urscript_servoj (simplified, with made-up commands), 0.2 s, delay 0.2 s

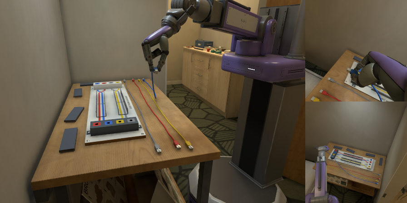R joints -16 99 43 -3 -58 33, 671 194 227, 5 30 -95, 98 -19 -1, 0, tips 17 42 122, 16 64 122, 7 33 70, -8 29 64, -17 31 56. Torso joints 689. Base. Camera 943 770 349, -38 -86 -35, -91 41 0
servoj([-0.2740, 1.7193, 0.043, -0.0598, -1.0195, 0.5841])
rq_move(255)
set_thumb([0.017, 0.042, 0.122])
set_index([0.016, 0.064, 0.122])
set_middle([0.007, 0.033, 0.070])
set_ring([-0.008, 0.029, 0.064])
set_little([-0.017, 0.031, 0.056])
set_torso([0.689])
set_base([0.000, 0.000, 0.0000])

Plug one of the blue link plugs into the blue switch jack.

servoj([-0.2293, 1.7172, 0.133, -0.2054, -1.1046, 0.5808])
set_thumb([0.020, 0.066, 0.109])
set_index([0.020, 0.037, 0.114])
set_middle([0.007, 0.032, 0.070])
set_ring([-0.008, 0.029, 0.063])
set_little([-0.016, 0.031, 0.057])
set_base([0.000, 0.000, -0.0001])
